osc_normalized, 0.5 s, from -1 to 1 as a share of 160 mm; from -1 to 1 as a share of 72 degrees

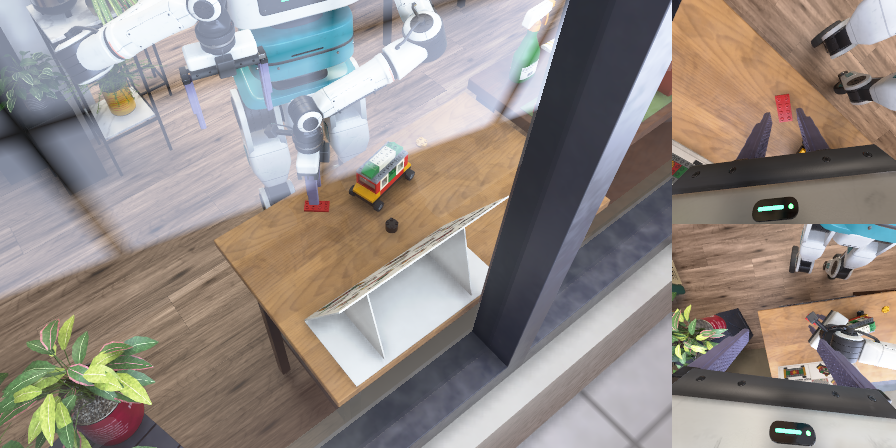R 376 -226 372, 0 0 -100, 0 100 0, 128. L 387 -84 64, 0 0 -100, -91 41 0, 46. Base. Camera 1314 -307 1215, -57 17 -81, 34 94 -5

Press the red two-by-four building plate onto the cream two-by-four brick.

[0.000, 0.000, 0.000, 0.000, 0.000, 0.000, -1.00, 0.004, 0.002, -0.272, 0.000, 0.000, 0.000, 0.27, 0.000, 0.000, 0.000]
